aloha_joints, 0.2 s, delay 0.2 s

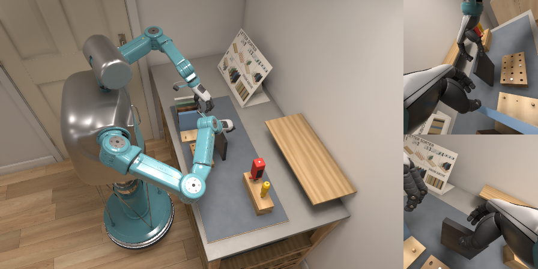R joints 74 39 -71 111 48 -67 75, 523 -72 179, -2 37 -93, 100 7 0, 44, tips 15 17 124, 21 76 125, 4 76 125. L joints 100 41 -96 116 69 -55 38, 470 75 200, 0 1 -100, -71 70 1, 29, tips 15 -25 124, 21 -69 125, 4 -69 125. Torso joints 325. Base. Camera 207 -889 1219, 16 61 -78, 97 -26 0
[1.744, 0.718, -1.671, 2.025, 1.205, -0.966, 0.657, 0.30, 0.015, -0.025, 0.124, 0.021, -0.069, 0.125, 0.004, -0.069, 0.125, 1.286, 0.684, -1.244, 1.940, 0.843, -1.163, 1.301, 0.46, 0.015, 0.017, 0.124, 0.021, 0.076, 0.125, 0.004, 0.076, 0.125, 0.325, 0.000, 0.000, 0.000]

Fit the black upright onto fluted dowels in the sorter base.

[1.744, 0.718, -1.671, 2.026, 1.205, -0.966, 0.657, 0.31, 0.015, -0.025, 0.124, 0.021, -0.069, 0.125, 0.004, -0.070, 0.125, 1.237, 0.682, -1.256, 1.923, 0.803, -1.118, 1.303, 0.46, 0.015, 0.017, 0.124, 0.021, 0.077, 0.125, 0.004, 0.076, 0.125, 0.325, 0.000, 0.000, 0.000]
